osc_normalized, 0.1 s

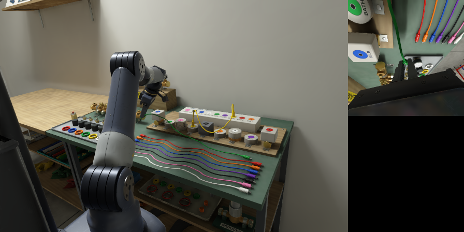R 558 307 959, -16 41 -90, -93 -37 -1, 11. Base. Camera -235 -432 1362, 77 53 -37, 54 -84 -8

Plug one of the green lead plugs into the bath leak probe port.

[0.030, -0.017, 0.016, -0.113, -0.062, 0.101, 0.99, 0.000, 0.000, 0.000]
